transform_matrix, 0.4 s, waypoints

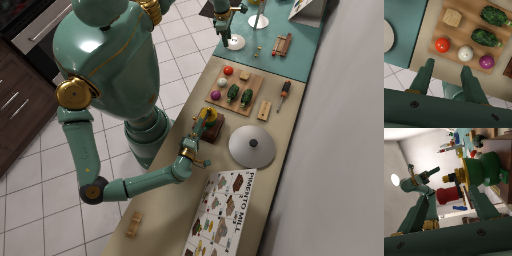R 449 -69 170, -3 100 -1, 0 -1 -100, 66. L 390 352 238, 23 4 -97, 14 -99 0, 44. Base. Camera 618 -412 940, -23 37 -90, 90 44 -5
right matrix: 0.999 -0.001 -0.035 0.449 0.035 -0.010 0.999 -0.069 -0.002 -1.000 -0.010 0.170; gripper: 0.066
left matrix: 0.962 0.144 0.232 0.390 0.139 -0.990 0.037 0.352 0.234 -0.003 -0.972 0.238; gripper: 0.044
base: 0.000 0.000 0.000

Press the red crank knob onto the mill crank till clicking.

right matrix: 0.999 -0.001 -0.036 0.451 0.036 -0.010 0.999 -0.132 -0.002 -1.000 -0.009 0.170
left matrix: 0.962 0.144 0.232 0.389 0.139 -0.990 0.037 0.351 0.234 -0.003 -0.972 0.238
